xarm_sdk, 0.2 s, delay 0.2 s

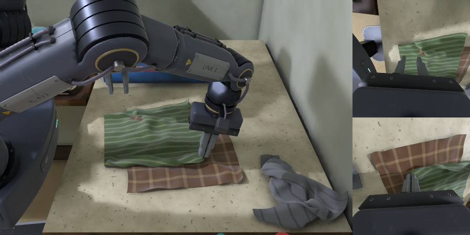R 539 -74 40, -20 2 -98, -98 9 20, 2. L 339 131 102, 2 0 -100, 99 -10 2, 30. Base. Camera 398 -712 611, 9 80 -59, 99 -11 0
right.set_servo_cartesian([538.7, -74.1, 40.1, 168.6, 0.4, -95.1])
right.set_gripper_position(15)
left.set_servo_cartesian([339.1, 130.7, 102.3, 178.8, 0.0, 84.3])
left.set_gripper_position(228)
base.move(0.0, 0.0, 0.0)

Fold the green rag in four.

right.set_servo_cartesian([536.7, -75.4, 31.0, 172.8, 0.5, -95.4])
right.set_gripper_position(23)
left.set_servo_cartesian([339.1, 130.6, 102.2, 178.8, -0.1, 84.3])
